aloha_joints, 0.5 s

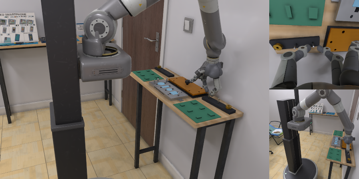R joints 18 51 25 103 -38 27 -77, 645 51 910, 16 12 -98, -10 99 10, 19, tips 0 -23 176, 30 120 161, 0 20 178, -30 125 157. Torso joints 885. Base. Camera -132 -935 1427, 31 86 -40, 95 -32 3
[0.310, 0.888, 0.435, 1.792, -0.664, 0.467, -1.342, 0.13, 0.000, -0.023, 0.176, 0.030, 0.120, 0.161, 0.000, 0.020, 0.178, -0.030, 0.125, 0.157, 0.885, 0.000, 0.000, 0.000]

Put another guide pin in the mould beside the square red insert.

[0.298, 0.908, 0.419, 1.789, -0.669, 0.442, -1.327, 0.12, 0.000, -0.022, 0.176, 0.030, 0.124, 0.156, 0.000, 0.019, 0.178, -0.030, 0.125, 0.157, 0.886, 0.000, 0.000, 0.000]
